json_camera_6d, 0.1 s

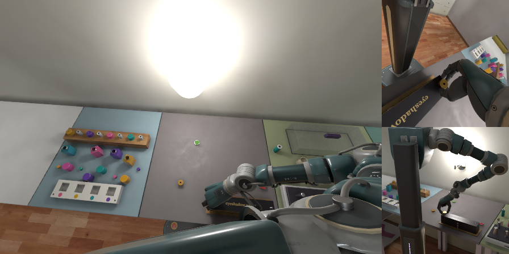R 99 321 666, 1 53 85, -92 34 -20, 25, tips 11 25 124, 24 66 125, 6 65 125, -10 41 57, -22 42 51. Base. Camera 823, 0 -52 -85
{"arm": {"position": [0.099, 0.321, 0.666], "rotation": [0.393, 0.776, -0.494, -0.919, 0.336, -0.204], "gripper": 0.025, "thumb": [0.011, 0.025, 0.124], "index": [0.024, 0.066, 0.125], "middle": [0.006, 0.065, 0.125], "ring": [-0.010, 0.041, 0.057], "little": [-0.022, 0.042, 0.051]}, "base": [0.000, 0.000, 0.000]}

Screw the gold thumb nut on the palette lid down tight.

{"arm": {"position": [0.099, 0.323, 0.665], "rotation": [0.397, 0.775, -0.492, -0.918, 0.339, -0.208], "gripper": 0.031, "thumb": [0.014, 0.022, 0.124], "index": [0.023, 0.069, 0.125], "middle": [0.006, 0.070, 0.125], "ring": [-0.010, 0.041, 0.060], "little": [-0.022, 0.040, 0.054]}, "base": [0.000, 0.000, 0.000]}
